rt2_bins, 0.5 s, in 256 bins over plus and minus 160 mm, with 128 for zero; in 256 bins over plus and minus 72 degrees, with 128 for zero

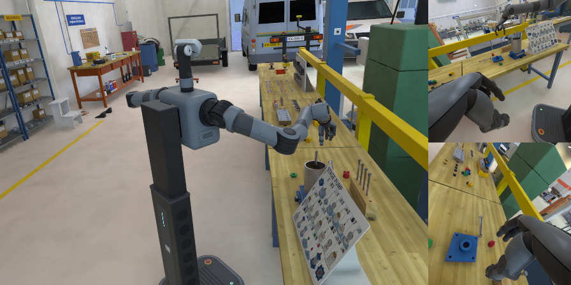R 636 -361 277, 2 -1 -100, 99 17 1, 64, tips 17 7 124, 27 88 125, 6 87 125, -13 40 67. L 335 381 283, -33 -27 -91, -65 76 0, 15, tips 17 -24 124, 25 -69 125, 6 -44 75, -13 -40 67. Base. Camera -718 -1245 933, 54 75 -38, 79 -61 -7

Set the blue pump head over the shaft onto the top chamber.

0 157 149 47 128 129 120 84 128 128 128 128 128 128 128 128 128 128 128 128 128 128 128 128 128 128 213 128 128 128 128 128 128 128 128 128 128 128 128 128 128 128
